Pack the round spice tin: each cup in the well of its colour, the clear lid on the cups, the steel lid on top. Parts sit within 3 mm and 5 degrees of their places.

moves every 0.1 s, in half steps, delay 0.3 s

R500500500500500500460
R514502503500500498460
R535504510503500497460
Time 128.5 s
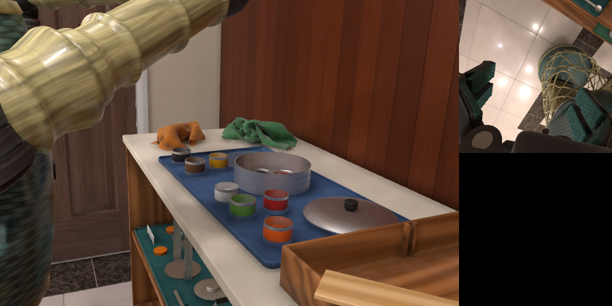C516 R385539508500600501555500416112e496480463

R562506516503498497460
R583506521504498493460
R593510526506498491460
R593512526506498491460
R593512526507498489466
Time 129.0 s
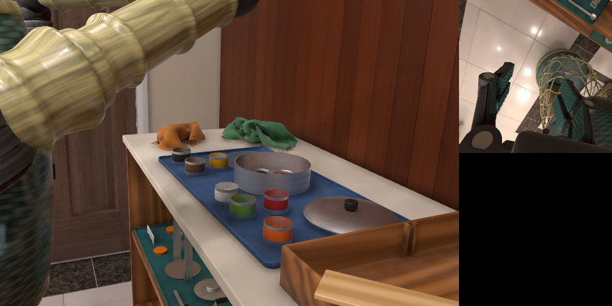C516 R394540511503600502555500417067e500481460

R593512526507498489500
R591514525507498489500
R591516525509498488500
R593516526509498488500e537506465
R591516525509496488500e537510465
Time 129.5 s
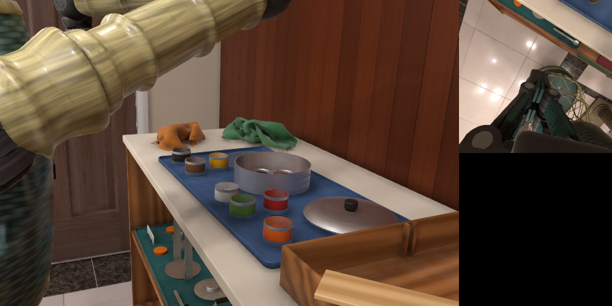C516 R420543518511599508557500418000e513481449

R591522525509496488500e532508466
R591524525509498488500e530508466
R589524523507498489500e530510468
R587528522507498489500e530512470
R585534524509498490500e527516473
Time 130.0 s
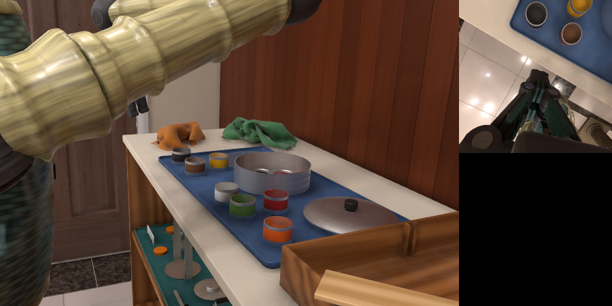C516 R448549526523596517559500419000e525484437

R585538524509498490500e527520473
R577540522506498491500
R570544518506498493500
R550542514506498493500
R531530509
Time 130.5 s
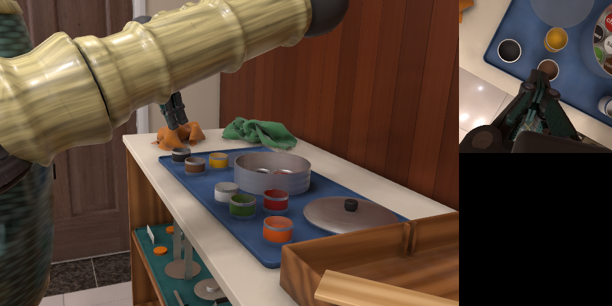C516 R471559532530592523561500421000e533489430

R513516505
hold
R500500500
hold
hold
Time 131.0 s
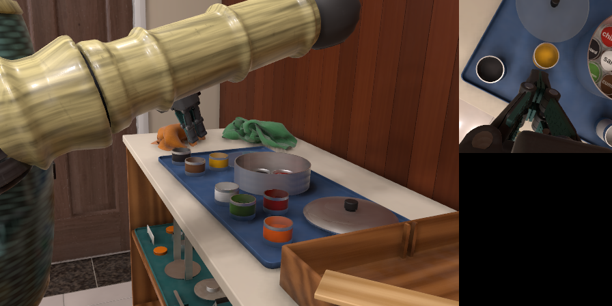C516 R480566534533591526562500421000e535492428

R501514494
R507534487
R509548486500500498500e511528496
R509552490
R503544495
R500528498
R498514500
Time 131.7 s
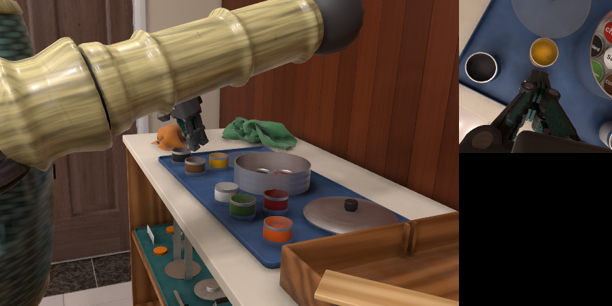C516 R481573532534591526562500421000e537497427

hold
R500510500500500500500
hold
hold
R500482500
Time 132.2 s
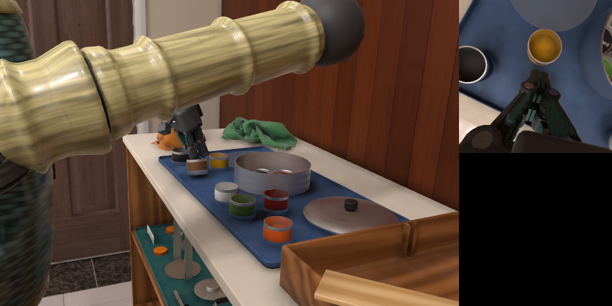C516 R482579531534590526561500421000e537499428

R500454502
R500426502e496466489
R500410500e498460483
R502418500
R502442500
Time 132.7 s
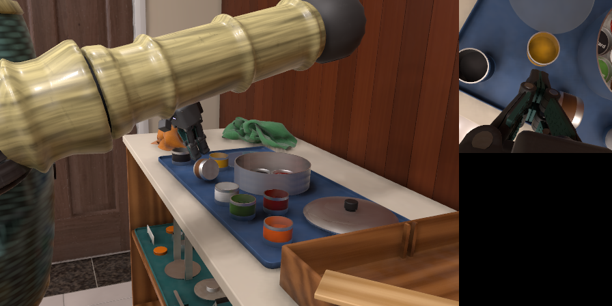C516 R482574531534590526562500421000e537496427

R500468500
hold
hold
hold
R502500499
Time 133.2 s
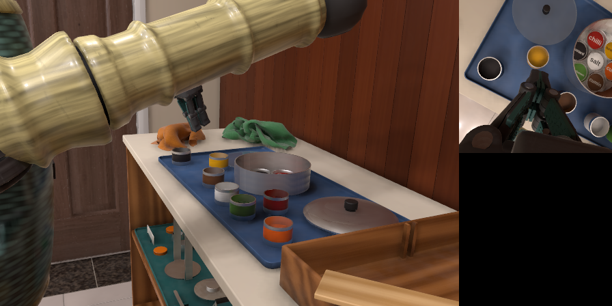C516 R481557531534590526562500421000e536487424

R512504484500508500500
R522510466500516500500
R530516451500522500500
R532520444500528500500e520508466
R533524444500532500500
R531530448498530501500
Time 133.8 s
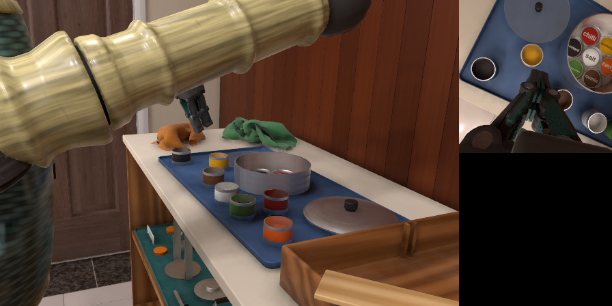C516 R484558528535590524557500418000e537487421

R527536453498528501500
R524540458498526500500
R517534471498520500500
R508526485500512500500
R501514494500506500500
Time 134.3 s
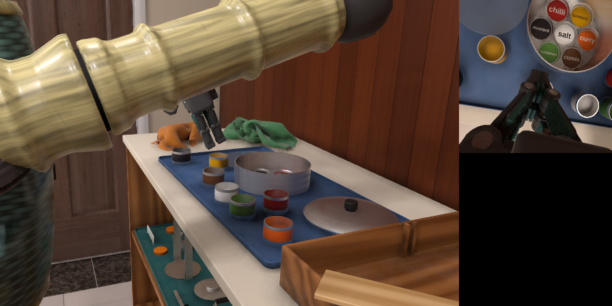C516 R493565513539591514533500406000e542489413

hold
hold
hold
R500514500e503514503
R498528500
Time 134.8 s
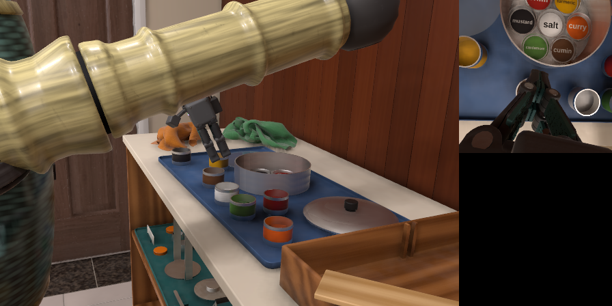C516 R495571509541591510522500403000e543491412

R498532501
R498528501500500498500
R498520500
R500512500
hold
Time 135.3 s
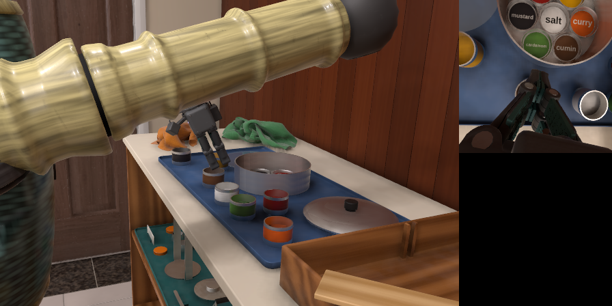C516 R495576509541591509522500403000e544494413

R500502500
hold
hold
R500498500500500500527
hold
hold
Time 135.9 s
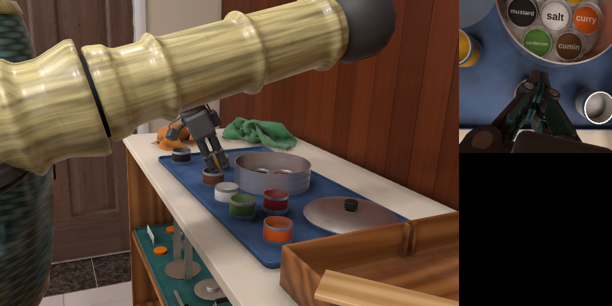C516 R495579509541590510522500403000e544496414

hold
R500498500
R500478500
R500452500500498500500e498478489
R502428500500488500500e502468474
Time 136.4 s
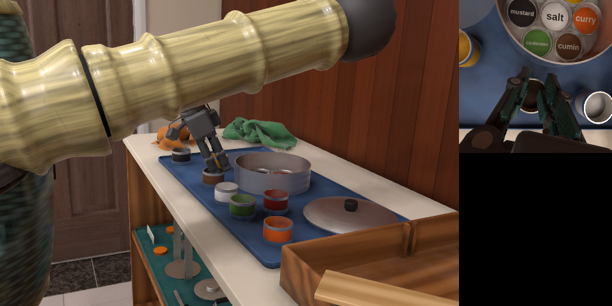C516 R495579509541590510522500403025e544496414

R510422500500480500500e505464462
R530440497500478500500
R549466493498476500500
R570486490500472502500
R586496485500470502500
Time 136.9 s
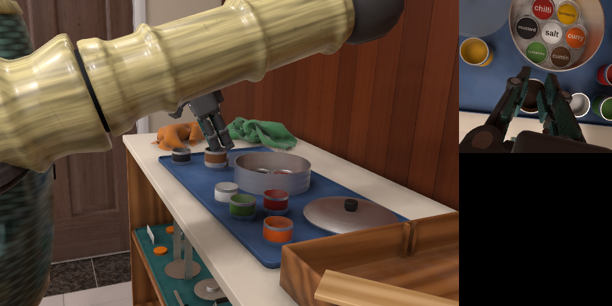C516 R498562509540590515534500406025e545488406

R588502481500470500500e530524415
R578506483500474500500e525528426
R554512490500482500500
R530516495500490500500
R511510498500496498500
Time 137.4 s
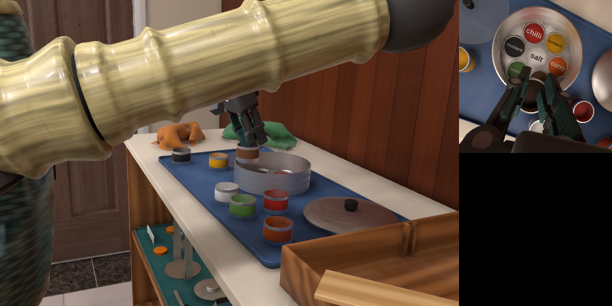C516 R517561505535591523556500417025e551491389

hold
hold
hold
hold
hold
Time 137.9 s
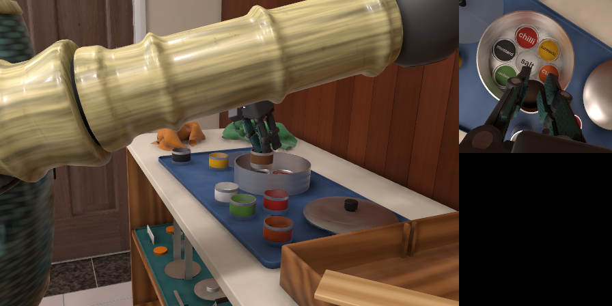C516 R523563504534591526562500421025e553494381

hold
R498498501
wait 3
R498518500
R496536499
R496546501
R498546500e507530506
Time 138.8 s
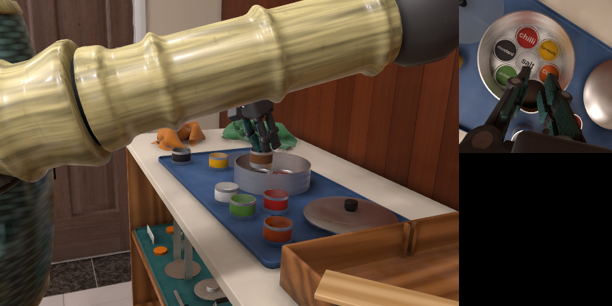C516 R523563504534591526562500421025e553494382

R498540500
R500532500502500500500
R498522500
R498512500
R500504500
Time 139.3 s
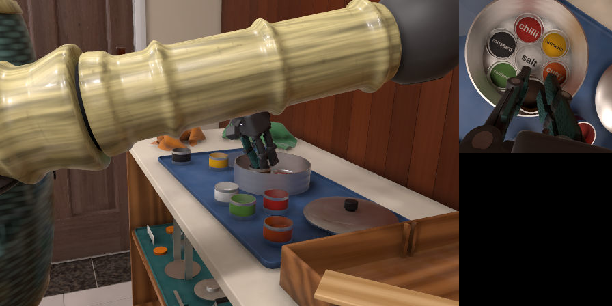C516 R522574504534591526562500421025e554500384

hold
R500500500
hold
R500500500500500500490
R500500500500500500490
R500500500500500500490
R500500500500500500492
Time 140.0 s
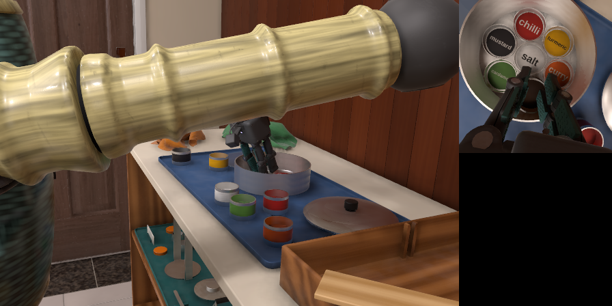C516 R522577504533590527562500421025e555502384

hold
hold
R498496500
R498476500
R499454496
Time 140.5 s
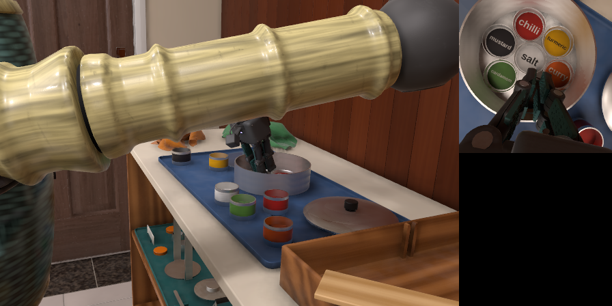C516 R522577504533590527562500421009e555502384

R495450478500506500500
R488460454500514500500e499478469
R482476426500522500500e502486455
R477492404498530500500e503488449
R475498396498534500500
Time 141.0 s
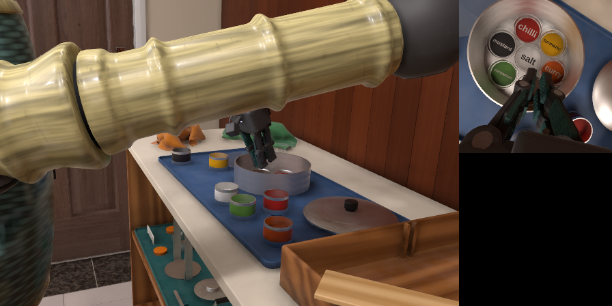C516 R522570502534590526560500420009e554497381

R474500398498534501500
R475506402498532501500
R477510413498526500500e501502459
R485516441498518500500
R491520469498512501500
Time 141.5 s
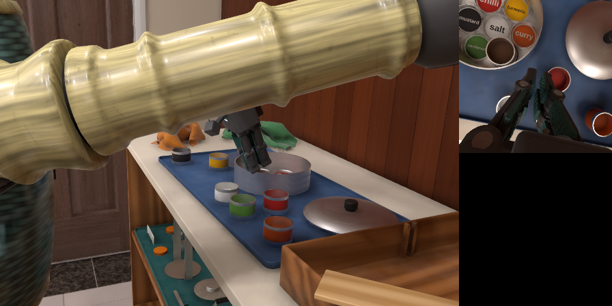C516 R516567477539590516537501407009e554493367

R496514489
R499506498
hold
hold
R498514501
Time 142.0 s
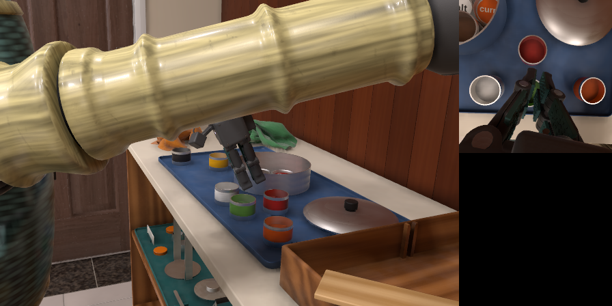C516 R512571464541591510523500403009e555494361

R495528503
R497532503
R500530502
R498522500
R498514500
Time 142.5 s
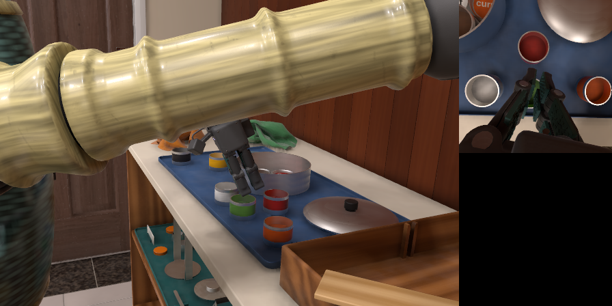C516 R512575464541591509523500403009e555496363

hold
hold
hold
R500500500500500500518
hold
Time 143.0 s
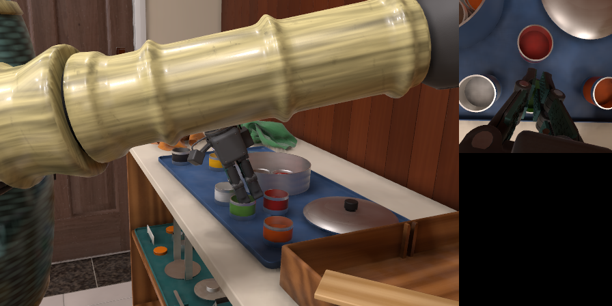C516 R512579464541591509523500403009e556498364

hold
hold
R500486500
R500462500e496484491
R500436502500504498500e494470490
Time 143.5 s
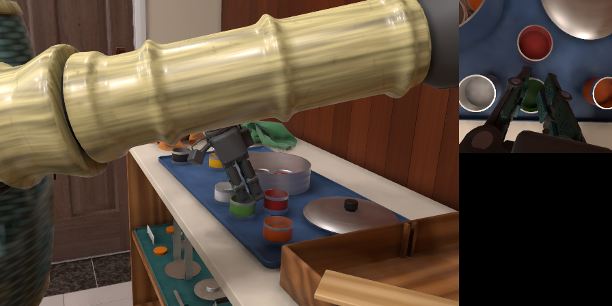C516 R512579464541591509523500403024e556498364

R501420506500508498500e489458495
R501428521500510500500e487458511
R503454542500512500500e491472537
R507480565500514500500e493486566
R509496586500514500500e490494588
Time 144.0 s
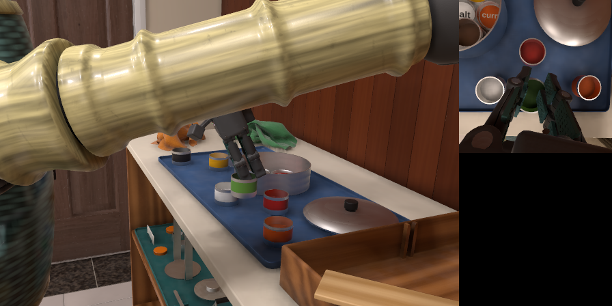C516 R512565465542590508519500402024e554492362

R508500598500516500500e485496601
R509500603500518498500e482500603
R509500603500518498500e479502600
R507500602500516498500e478506595
R508502598502516499500
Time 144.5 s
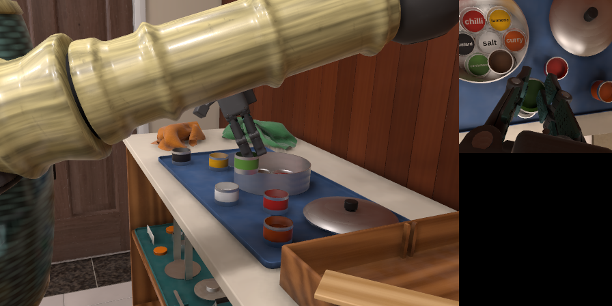C516 R514560486542591502505500400024e551488381

R507504592502514499500
R506506573502510499500
R504512546502506500500
R503514521
hold
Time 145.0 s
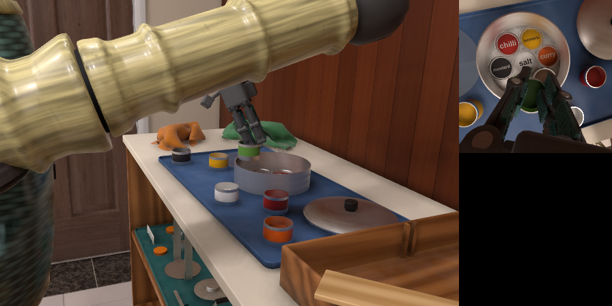C516 R517561514542591495489500401024e544489410

R500502502500500498500
hold
hold
hold
R499516498
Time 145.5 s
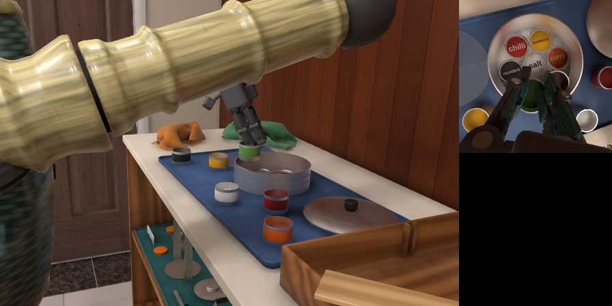C516 R517563517542590495487500401024e543491413

R496536499
R496548499502500500500
R499546498
R499540498502498500500e508528500
R498532500
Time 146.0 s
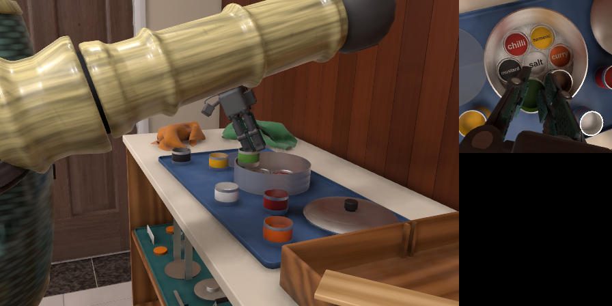C516 R517568516542590495487500401024e543492413

R498522500
R498512500
R500506500
hold
hold
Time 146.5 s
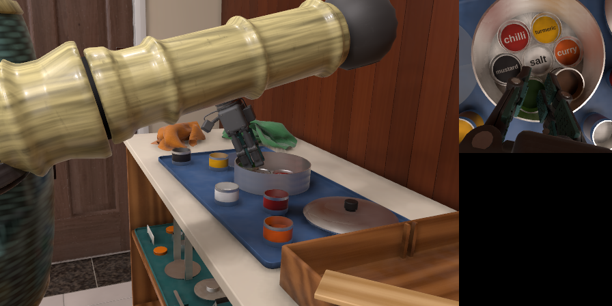C516 R516577516542591496488501401024e544498414

hold
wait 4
R500502500500500500490
R500502500500500500490
R500500500500500500490
R500500500500500500493
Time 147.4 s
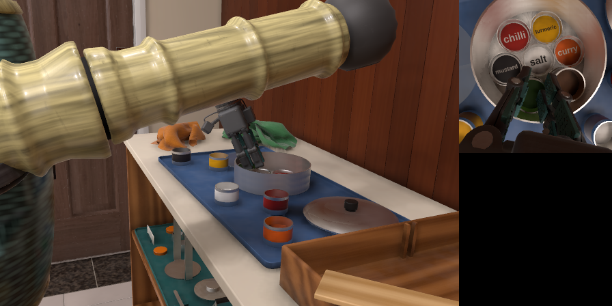C516 R517578516542591496488501401024e545499414

hold
hold
R500488500
R500466500
R490452508500502500500
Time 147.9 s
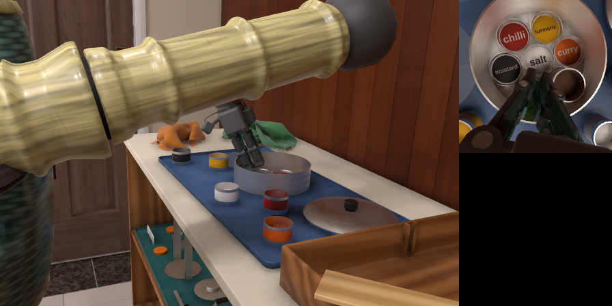C516 R517578516542591496488501401009e545499414

R475452519500508500500
R457466533500514500500
R438484547500518500500e463500570
R425496557498522500500e453510586
R421502560498526500500
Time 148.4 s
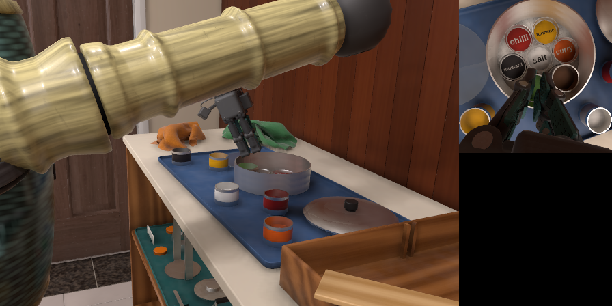C516 R513568519542591495484502401009e542494416

R421500560500528500500
R423498558500526500500e428476582
R425500557500526500500e422470579
R421498558500526498500
R426504555500524500500
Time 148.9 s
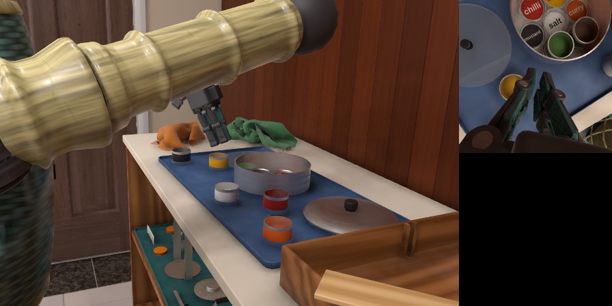C516 R493567534539591484462500408009e529495438

R431508550500520500500
R448512537500514500500
R468516523500508500500
R488516509502504500500
R497508503502502500500
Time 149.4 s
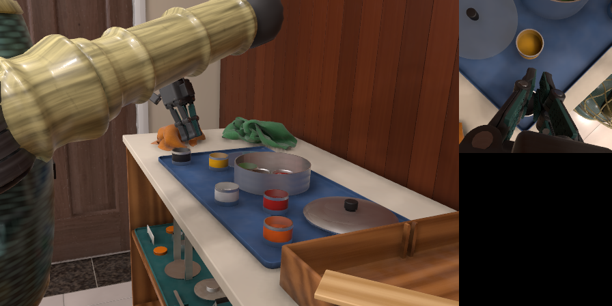C516 R473569549535590475442500418009e509493458

hold
hold
R500500498
R500508498
R498520500
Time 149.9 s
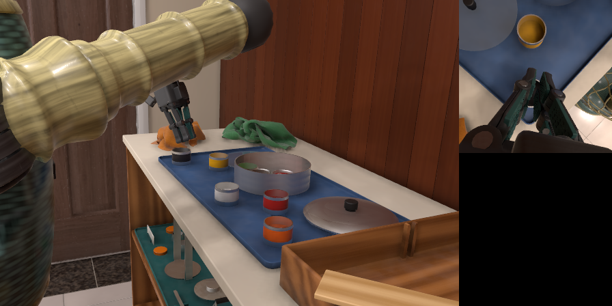C516 R470571551534591475440500420009e505496462

R496530499
R498530500
R500524500
R500518500
R500510500
